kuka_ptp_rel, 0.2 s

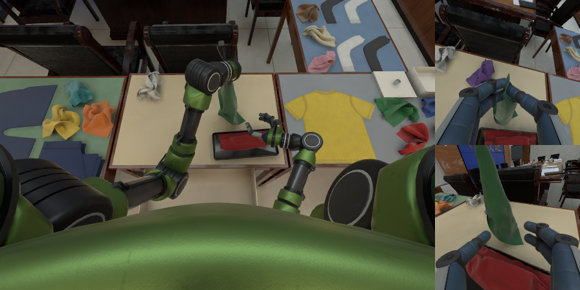R joints 26 -17 114 77 -102 19, 464 -166 959, 78 52 -34, 54 -84 -4, 55, tips 0 -37 146, 12 36 147, -12 35 146. L joints -28 14 123 15 -76 115, 594 -30 1122, 72 2 -70, 13 -99 11, 0, tips 0 6 143, 12 -8 146, -12 -7 145. Torso joints 659. Base. Head 0 69. Camera 89 -1 1638, 36 0 -93, 0 -100 0

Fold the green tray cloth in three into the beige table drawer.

R: PTP_REL {A1 0.21, A2 -0.31, A3 -1.44, A4 1.83, A5 -2.26, A6 -5.14}
R: GRIP(55.7)
L: PTP_REL {A1 1.44, A2 -1.11, A3 4.67, A4 1.73, A5 -2.99, A6 -5.70}
